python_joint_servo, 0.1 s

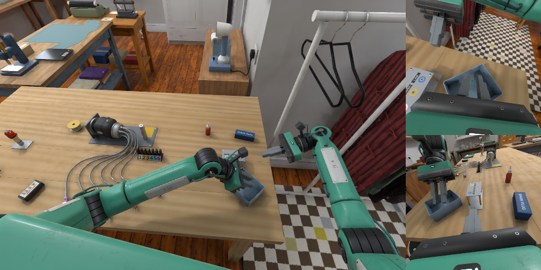R joints 35 16 -18 61 -89 100 -92, 621 -128 56, -28 89 -37, 95 30 0, 0. L joints 28 22 -56 108 -133 57 -15, 489 -76 49, 21 -71 -67, -96 -28 0, 17. Torso joints 687. Camera 132 16 676, 65 15 -75, 22 -98 0
right.servo_j([0.613, 0.272, -0.314, 1.058, -1.550, 1.750, -1.609])
right.gripper.move(0.000)
left.servo_j([0.481, 0.380, -0.976, 1.885, -2.321, 1.002, -0.263])
left.gripper.move(0.017)
torso.move(0.687)

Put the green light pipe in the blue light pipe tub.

left.servo_j([0.502, 0.420, -0.942, 1.977, -2.288, 1.064, -0.222])
